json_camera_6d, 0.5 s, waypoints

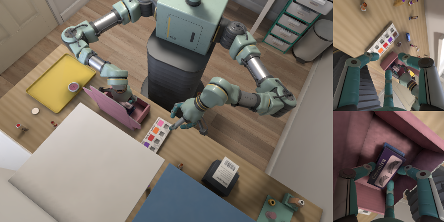R -211 -44 1073, -7 37 92, 55 -76 35, 48, tips 0 -41 147, 22 18 144, -21 18 144. L 40 48 854, -53 47 71, -52 48 -71, 50, tips 0 33 147, 28 -17 147, -28 -16 147. Base. Camera 1035, 7 -38 -92
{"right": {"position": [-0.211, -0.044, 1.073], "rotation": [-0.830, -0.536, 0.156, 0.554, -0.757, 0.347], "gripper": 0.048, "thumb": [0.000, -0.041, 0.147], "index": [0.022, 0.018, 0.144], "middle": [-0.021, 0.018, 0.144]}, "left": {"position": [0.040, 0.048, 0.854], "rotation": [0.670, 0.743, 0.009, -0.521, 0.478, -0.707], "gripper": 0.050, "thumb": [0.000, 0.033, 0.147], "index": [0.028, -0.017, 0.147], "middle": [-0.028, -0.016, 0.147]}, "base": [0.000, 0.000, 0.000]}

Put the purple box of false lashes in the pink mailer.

{"right": {"position": [-0.212, -0.038, 1.089], "rotation": [-0.830, -0.535, 0.158, 0.553, -0.756, 0.350], "gripper": 0.054, "thumb": [0.000, -0.044, 0.147], "index": [0.025, 0.019, 0.145], "middle": [-0.024, 0.019, 0.145]}, "left": {"position": [0.039, 0.048, 0.853], "rotation": [0.670, 0.743, 0.011, -0.521, 0.480, -0.706], "gripper": 0.049, "thumb": [0.000, 0.033, 0.147], "index": [0.028, -0.017, 0.147], "middle": [-0.028, -0.016, 0.147]}, "base": [0.000, 0.000, 0.000]}
